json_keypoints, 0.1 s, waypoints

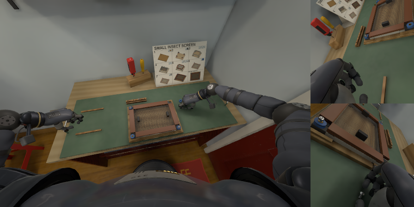R 518 -213 828, 0 7 -100, 2 100 7, 13, tips 18 27 107, 17 67 107, 7 43 73, -10 41 64, -22 40 59. L 335 404 957, 0 0 -100, -74 67 0, 8, tips 17 -31 106, 18 -64 108, 6 -44 74, -10 -40 66, -22 -39 59. Base. Head 0 55. Camera 122 0 1456, 57 0 -82, 0 -100 0
{"right": {"points": [518.3, -221.7, 947.3, 518.0, -229.7, 826.5, 518.8, -197.2, 828.7], "thumb": [17.8, 27.4, 106.5], "index": [17.3, 66.7, 107.5], "middle": [6.6, 43.3, 73.1], "ring": [-9.7, 40.9, 64.3], "little": [-21.7, 39.6, 58.7]}, "left": {"points": [335.3, 403.7, 1077.3, 324.7, 413.0, 957.3, 345.7, 394.2, 957.3], "thumb": [17.3, -30.5, 106.1], "index": [17.7, -63.7, 108.3], "middle": [5.8, -43.7, 73.9], "ring": [-9.6, -40.0, 65.5], "little": [-21.5, -39.2, 59.1]}, "base": [0.0, 0.0, 0.000], "head": [-0.002, 0.960]}

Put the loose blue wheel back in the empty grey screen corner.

{"right": {"points": [518.4, -221.7, 960.8, 518.1, -229.6, 840.0, 518.9, -197.4, 842.2], "thumb": [17.7, 27.1, 107.0], "index": [17.7, 67.3, 108.1], "middle": [6.6, 43.4, 73.7], "ring": [-9.7, 39.9, 66.3], "little": [-20.7, 39.4, 59.5]}, "left": {"points": [335.5, 404.1, 1077.7, 325.5, 413.5, 957.6, 346.1, 394.7, 957.7], "thumb": [17.4, -29.6, 106.1], "index": [17.7, -63.5, 108.1], "middle": [6.2, -43.6, 73.8], "ring": [-9.6, -39.7, 64.9], "little": [-21.4, -39.2, 59.1]}, "head": [-0.005, 0.959]}
